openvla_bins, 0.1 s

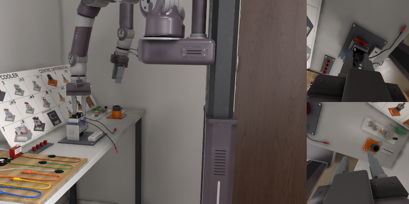R -179 -114 1510, -23 92 33, -37 -39 84, 52. L -311 41 1305, -1 98 18, 99 -1 10, 26. Base. Camera 1159, 1 -98 -19

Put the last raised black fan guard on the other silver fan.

128 128 128 128 128 128 141 128 127 128 128 128 128 45 128 128 128
